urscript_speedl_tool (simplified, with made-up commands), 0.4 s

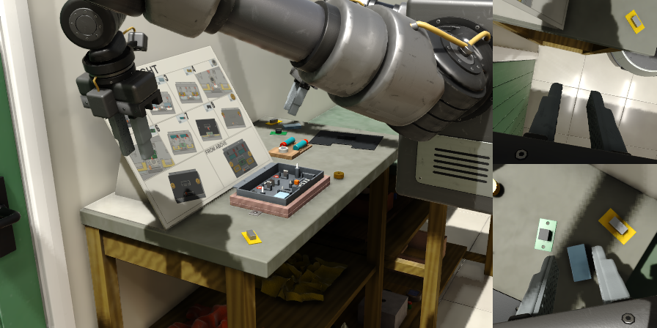R 101 432 1540, -42 91 -7, -18 0 98, 36. L -171 300 873, 14 97 22, 85 0 -53, 27. Base. Camera 486, -1 35 94, 100 3 0

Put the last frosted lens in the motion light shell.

right: speedl(in_tool([-0.031, 0.002, 0.058, 0.00, 0.00, 0.00]), a=5)
right: rq_move(171)
left: speedl(in_tool([0.000, 0.000, 0.000, 0.00, 0.00, 0.00]), a=5)
left: rq_move(192)
set_base([0.000, 0.000, 0.000])
